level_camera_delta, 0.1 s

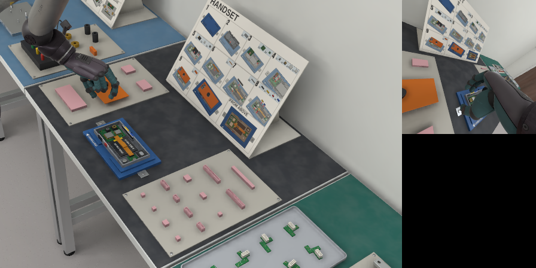R -207 890 1205, 23 97 -4, 96 -23 -16, 37, tips 15 21 124, 24 72 125, 7 73 125, -10 40 66, -22 39 59. Base. Camera 979, 5 64 76, 100 -7 0

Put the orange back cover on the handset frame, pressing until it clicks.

R496504536501477507499t500500500i500500500m500500500r500500500l500500500
